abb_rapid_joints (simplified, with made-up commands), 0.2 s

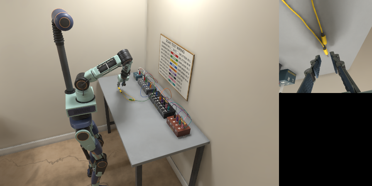R joints 11 59 51 114 -31 14 129, 389 377 76, -9 57 -82, -99 -15 0, 33. Torso joints 442. Base. Camera 41 -1360 1098, 25 80 -54, 95 -30 0
MoveAbsJ [10.8,59.2,50.8,113.6,-30.5,14.3,128.9], v10, fine, tool0;
g_MoveTo 33.2;
Set_torso [441.6];
Set_base [0.0,0.0,0.0];

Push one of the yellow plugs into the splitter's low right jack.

MoveAbsJ [9.3,59.6,50.3,112.6,-30.4,14.3,129.0], v40, fine, tool0;
Set_base [0.1,0.2,0.0];
